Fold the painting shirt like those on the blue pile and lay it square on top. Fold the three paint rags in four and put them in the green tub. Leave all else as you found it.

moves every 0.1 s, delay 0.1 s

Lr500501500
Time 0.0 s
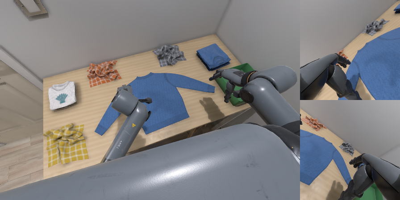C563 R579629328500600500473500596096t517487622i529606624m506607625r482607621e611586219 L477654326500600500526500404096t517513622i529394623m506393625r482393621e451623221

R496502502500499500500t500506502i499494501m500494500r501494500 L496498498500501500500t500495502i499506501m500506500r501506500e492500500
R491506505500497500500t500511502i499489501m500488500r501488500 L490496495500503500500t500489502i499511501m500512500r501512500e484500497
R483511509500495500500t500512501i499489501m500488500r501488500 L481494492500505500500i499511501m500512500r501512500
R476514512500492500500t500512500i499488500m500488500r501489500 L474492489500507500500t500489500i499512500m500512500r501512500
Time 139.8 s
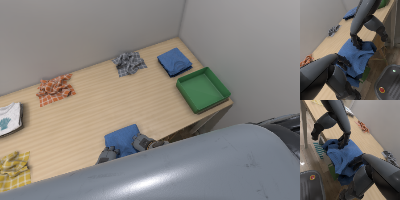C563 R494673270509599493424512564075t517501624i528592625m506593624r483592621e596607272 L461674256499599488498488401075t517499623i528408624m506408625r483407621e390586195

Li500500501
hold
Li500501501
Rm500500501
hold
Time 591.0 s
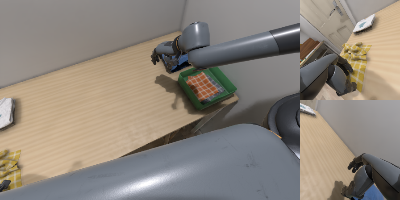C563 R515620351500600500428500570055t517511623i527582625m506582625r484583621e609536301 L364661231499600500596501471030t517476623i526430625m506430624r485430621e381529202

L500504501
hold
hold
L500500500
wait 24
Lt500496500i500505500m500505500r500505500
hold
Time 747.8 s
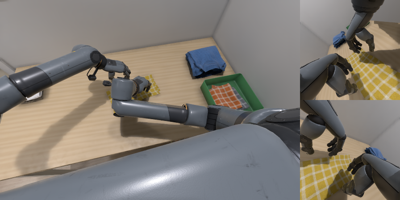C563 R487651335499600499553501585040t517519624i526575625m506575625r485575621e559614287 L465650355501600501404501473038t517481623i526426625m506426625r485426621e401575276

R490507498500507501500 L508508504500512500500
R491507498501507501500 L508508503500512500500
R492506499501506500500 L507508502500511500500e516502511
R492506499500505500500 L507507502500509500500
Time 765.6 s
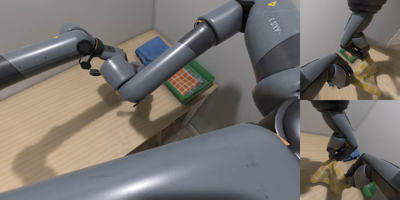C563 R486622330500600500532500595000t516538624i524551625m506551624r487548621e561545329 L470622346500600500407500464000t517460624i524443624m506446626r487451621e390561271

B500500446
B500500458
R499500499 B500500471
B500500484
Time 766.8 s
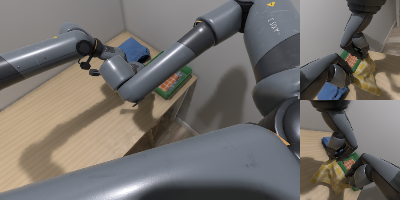C563 R485622330500600500532500595000t516538624i524551625m506551624r487548621e560545329 L469622346500600500407500464000t517460624i524443624m506446626r487451621e390561271

R498500499 L498500499 B500500498
R498500499500499500500 L497500499 B500500495
R498500499 L497500499500499500500 B500500492
R498500499500499500500 L497499499 B500500489
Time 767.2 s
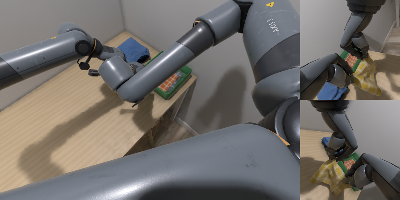C563 R484622330500600500531500595000t516538624i524551625m506551624r487548621e560545329 L468622345500600500407500463000t517460624i524443624m506446626r487451621e390561270

R496500499500499500500 L495500498500499500500 B500500488
R494500499500498500500 L493500498500498500500 B500500486
R491499498500498500500 L490500497500498500500 B500500485
R490499497500498500500 L489499496500498500500 B500500482
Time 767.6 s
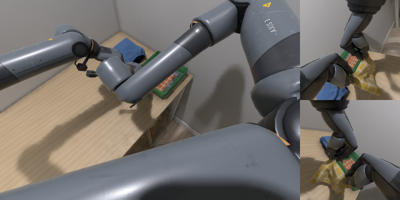C563 R482622329500600500529500596000t516538624i524551625m506551624r487548621e557545329 L465622344500600500408500461000t517460624i524443624m506446626r487451621e388560268

R489500497500497500500 L488500495500497500500 B500500481
R488500497500496500500 L486500495500496500500 B500500479
R487500497500496500500 L485500494500496500500 B500500479
R485500496500496500500 L483499494500496500500 B500500478
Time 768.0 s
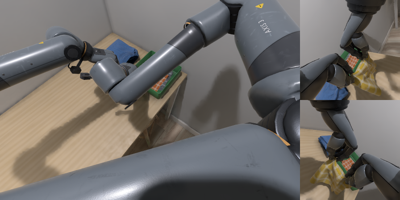C563 R477622328500600500525500597000t516538624i524551625m506551624r487548621e553546330 L460622342500600500410500457000t517460624i524443624m506446626r487451621e385560263

R484499495500496500500e486499501 L482500493500496500500 B500500477
R484499494500496500500e485498501 L481500492500496500500 B500500476
R484500495500496500500 L482500492500496500500 B500500476
R484500494500495500500 L481500492499495500500 B500500476
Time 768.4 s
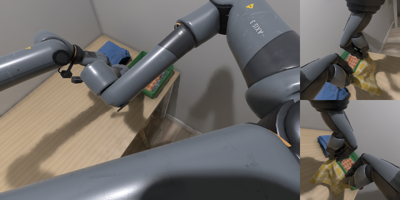C563 R471622326501600500519500598000t516538624i524551625m506551624r487548621e548546330 L453622339500600500413500451000t517460624i524443624m506446626r487451621e382558257

R483500494500495500500 L481500491499495500500 B500500476
R483500494500495500500 L481499490500496500500 B500500477
R483500493500495501500 L481500490500496500500 B500500478
R484500492500496501500 L481500490500495500500 B500500479
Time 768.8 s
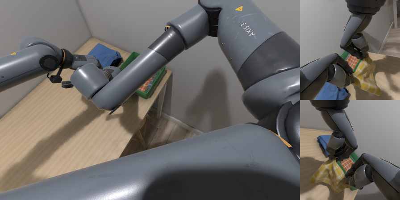C563 R463622323501600500512500599000t516538624i524551625m506551624r487548621e542547329 L444622335500600500416500446000t517460624i524443624m506446626r487451621e378555249

R485500493500496500500 L482500490500495500500 B500500480
R486500493500496500500e486498497 L484500490500496501500e495488485 B500500481
R486499493500496500500 L485500491500496501500 B500500483
R488500494500496500500 L486499491500497500500 B500500484
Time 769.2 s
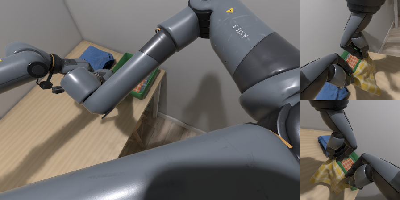C563 R457622320500600500506500600000t516538624i524551625m506551624r487548621e536547328 L437622331500600500420500440000t517460624i524443624m506446626r487451621e376551242

R488500493500496500500 L486500491500497500500 B500500487
R489500494500497500500 L488500492500497500500 B500500489
R491500495500497500500 L489500493500497500500 B500500491
R493500496 L491499494499498500500 B500500493
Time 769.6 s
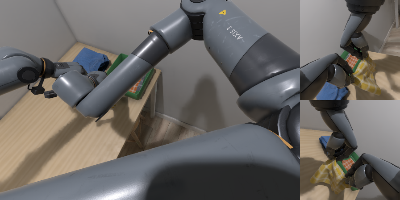C563 R451622317500600500500500600000t516538624i524551625m506551624r487548621e532548326 L431622327500600500423500436000t517460624i524443624m506446626r487451621e375547236

R494500496500498500500 L494500495499498500500 B500500495
R496500497 L495500496
R497499498500499500500 L495500497500499500500
R497499498500499500500 L496500498
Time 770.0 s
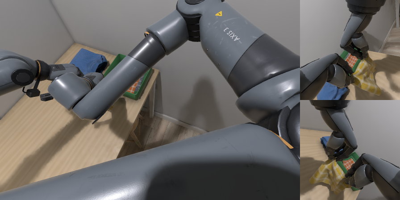C563 R449622316500600500498500600000t516538624i524551625m506551624r487548621e530548326 L429622325500600499425500434000t517460624i524443624m506446626r487451621e375546234

R498500498 L497500498
hold
R500500499 L500499500500499500500
hold
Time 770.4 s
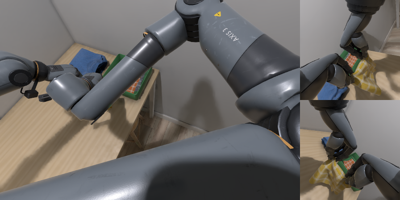C563 R448622316500600500497500600000t516538624i524551625m506551624r487548621e530548326 L428622325500600500425500433000t517460624i524443624m506446626r487451621e375546233

hold
hold
hold
hold
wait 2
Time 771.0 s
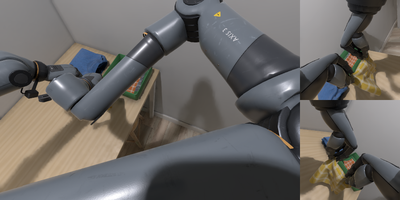C563 R448622315500600500497500600000t516538624i524551625m506551624r487548621e530548326 L428622325500600499426500433000t517460624i524443624m506446626r487451621e375546233

hold
hold
hold
R503501500499500500500 L503501500
R506502499 L506502499499500501500
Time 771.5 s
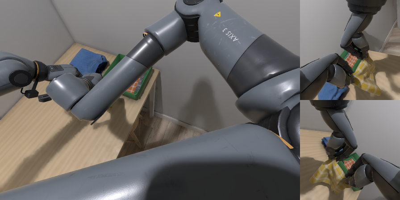C563 R448622315500600500497500600000t516538624i524551625m506551624r487548621e530548326 L428622325500600500426500433000t517460624i524443624m506446626r487451621e375546233

R510504499498500501500 L510504499497500501500
R512505500497500502500 L512504500497500501500
R514506501496500502500 L514506501496500502500
R515507502496500502500 L515507502496501502500
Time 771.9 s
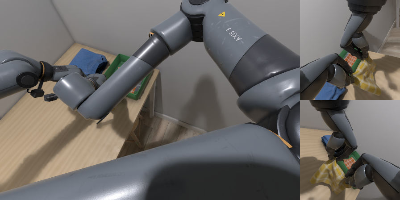C563 R452624315498600496497504600000t516538624i524551625m506551624r487548621e536549327 L432623325498600496426496433000t517460624i524443624m506446626r487451621e375549237

R515509503495500502500 L515509503496501502500
R513510505495500502500 L513509505496500502500
R510510508496500501500 L510509508496500502500
R508510510 L508510509
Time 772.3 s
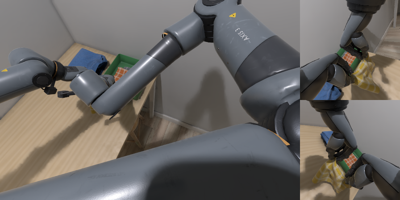C563 R458628317495599489497510599000t516538624i524551625m506551624r487548621e543551329 L438627326496599489426490434000t517460624i524443624m506446626r487451621e377553244

R507510511 L506511510
R506511512501500500500 L505512512501500500500
R506511513e503501500 L505511513502500500500
R506510513502500499500 L506510513502500499500
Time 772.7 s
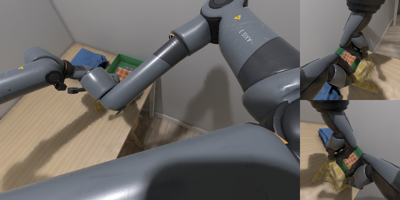C563 R460632321495599489497511599000t516538624i524551625m506551624r487548621e546552329 L440631330495599488426488434000t517460624i524443624m506446626r487451621e378557249

R506509514 L506509514502500499500
R507508514502500499500 L506508514502500499500
R507506514 L506507514
R507506514502500500500 L506506514502500500500
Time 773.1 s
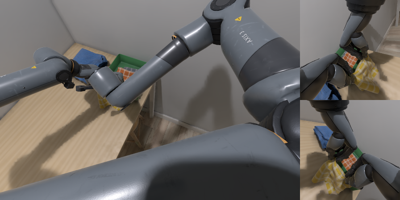C563 R463636327496600491497509600000t516538624i524551625m506551624r487548621e548553329 L443636336496599491425491434000t517460624i524443624m506446626r487451621e381562253

R508505516502500499500 L506505515503500500500
R508505516 L507504516
R507504515502500499500 L507504516502500499500
R507504515e504498500 L506504516502500499500
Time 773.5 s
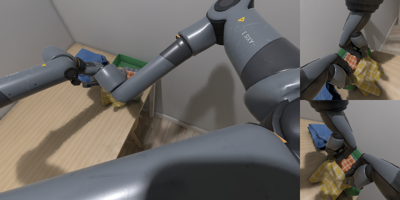C563 R466638334497600493497507600000t516538624i524551625m506551624r487548621e551553329 L446638343497600493425493434000t517460624i524443624m506446626r487451621e383565258

R507504515502500499500e504498500 L506504515502500499500
R508504515e506499500 L507504515502500499500
R508504515502500499500e505500500 L506504515502500499500
R507503515e505499500 L506503515502500500500
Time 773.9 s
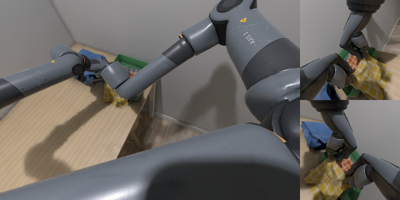C563 R469641341499600496497504600000t516538624i524551625m506551624r487548621e553553329 L449641351499600496425496434000t517460624i524443624m506446626r487451621e388569264

R507503515502500499500e505499500 L506503515502500500500
R507503514e505500500 L506503514502500499500
R506502512502500500500e504500500 L505502512502500499500
R505501510e504499500 L504501510
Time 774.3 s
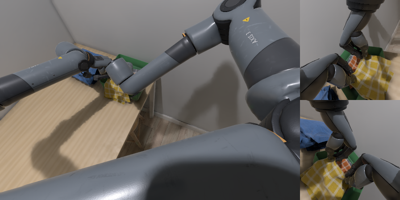C563 R472642347499600498497501600000t516538624i524551625m506551624r487548621e555553329 L452642357500600498425499434000t517460624i524443624m506446626r487451621e391571268

R504501507501500499500e502499500 L503501507501500500500
R503501505e501500500 L502501505501500500500
R501500503e501499500
Re501499500 L500500501
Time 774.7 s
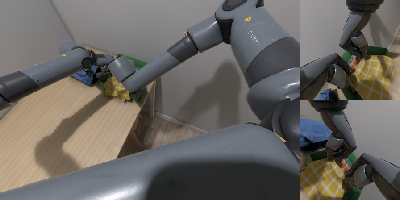C563 R473642350500600500497500600000t516538624i524551625m506551624r487548621e555553329 L453642360500600500425500434000t517460624i524443624m506446626r487451621e393571270

hold
hold
hold
hold
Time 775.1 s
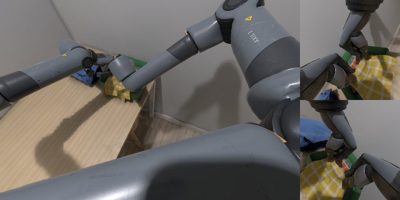C563 R473642351500600500497500600000t516538624i524551625m506551624r487548621e555552329 L453642360500600500425500434000t517460624i524443624m506446626r487451621e393571270

hold
hold
hold
hold
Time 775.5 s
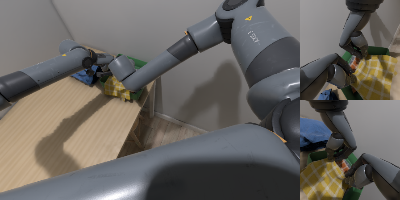C563 R473642351500600500497500600000t516538624i524551625m506551624r487548621e555552329 L453642360500600500425500434000t517460624i524443624m506446626r487451621e393571270

hold
hold
R501500502 L500500502
R502501504499500501500 L501500504499500501500
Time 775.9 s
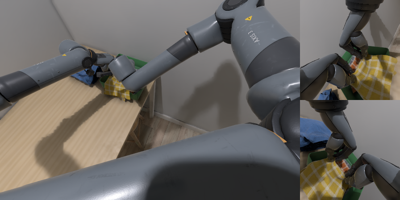C563 R473642351500600500497500600000t516538624i524551625m506551624r487548621e555552329 L453642360500600500425500434000t517460624i524443624m506446626r487451621e393571270

R504501506497500501500 L503501507498500501500
R506501508497500501500 L504501509497500501500
R506502511496500502500 L504502511496500502500
R506503511496500502500 L505502511496500502500
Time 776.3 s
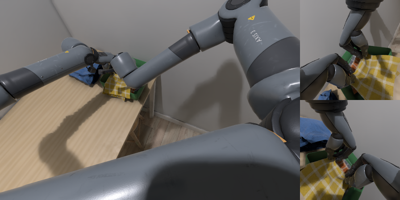C563 R474643353499600497497503600000t516538624i524551625m506551624r487548621e557552329 L454643363499600497425497434000t517460624i524443624m506446626r487451621e396571273

R506502512496500502500 L505502512496500502500
R506502512496500502500 L505503512496500502500
R506503512496500502500 L505503512496500502500
R506504512496500502500 L505503512497500502500
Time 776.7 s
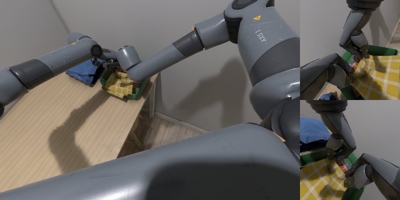C563 R476644358495599490497510599000t516538624i524551625m506551624r487548621e561552328 L457644368496599490426490434000t517460624i524443624m506446626r487451621e404571281

R506504512496500501500e502498500 L505503512497500502500
R506504512497500501500e502499500 L504504511497500501500
R506504511e501500500 L504505510499500500500e514499509
R505505510501500500500 L504505509502500500500
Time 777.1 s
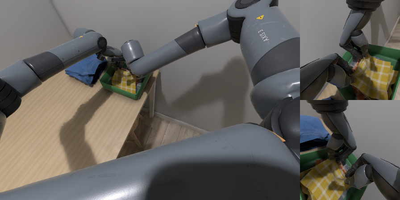C563 R478646363493599485496515599000t516538624i524551625m506551624r487548621e562552328 L459645373494599485426486435000t517460624i524443624m506446626r487451621e412571286

R504506508504500498500 L503506508504500499500
R504508506505500498500 L502507507504500498500
R502508504505500498500 L501507505505500498500
R502508502504500498500 L501507502505500498500
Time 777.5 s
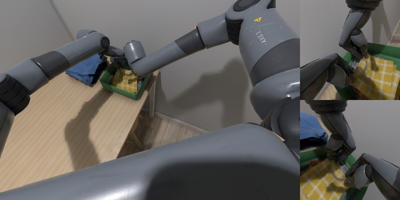C563 R480648366495599489496511599000t516538624i524551625m506551624r487548621e562553328 L460648376496599489426489434000t517460624i524443624m506446626r487451621e414573287

R501508501504500498500 L500508500505500498500
R501507500505500498500 L499507500505500498500
R500507499505500498500 L499506500504500499500
R501506500504500498500 L499506500504500499500
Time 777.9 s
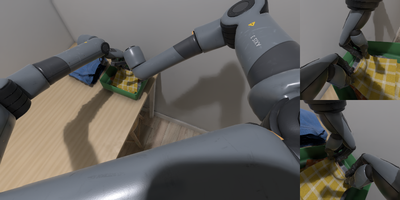C563 R480652367498600497496503600000t516538624i524551625m506551624r487548621e560557328 L460651377499600497425497434000t517460624i524443624m506446626r487451621e412576284

R501505500503500498500 L499505499503500499500
R500504500 L499503499502500499500
R500502499
L500501500
